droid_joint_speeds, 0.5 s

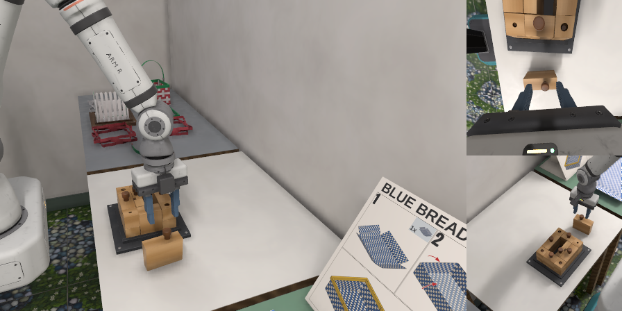R joints 18 19 133 0 27 -112, 413 -117 128, 1 0 -100, 100 7 1, 47. Torso joints 525. Camera 235 -789 579, 43 81 -41, 89 -46 2

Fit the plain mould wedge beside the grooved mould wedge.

[0.06, 0.06, -0.03, 0.01, -0.03, -0.02, 0.58, 0.000]
